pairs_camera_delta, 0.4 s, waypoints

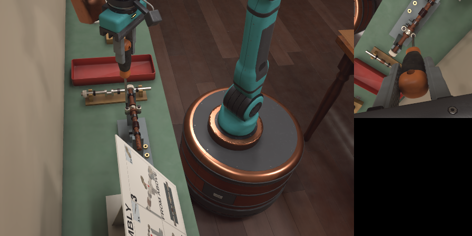R -119 -150 784, -8 65 75, -47 64 -61, 31. Camera 1684, 8 -65 -75

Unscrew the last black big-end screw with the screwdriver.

position x=+0 y=+4 z=+3 rotation rx=-1.5 ry=+13.0 rz=+14.9 grip=-31
